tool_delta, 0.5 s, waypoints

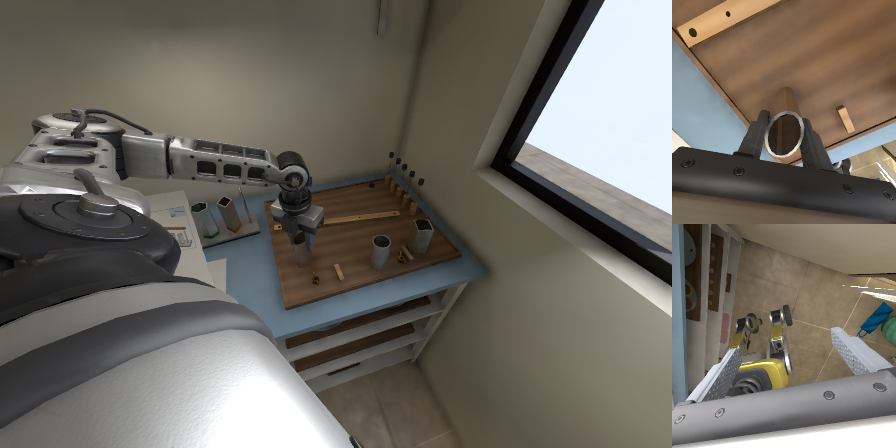R 293 134 -69, 0 100 0, 73 0 -68, 110. L -87 457 411, 0 100 0, 91 0 -42, 36. Base. Head 43 44. Camera 540, 0 69 72, 100 0 0

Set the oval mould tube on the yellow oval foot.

R500500500 L489453434500500487488 B500500500
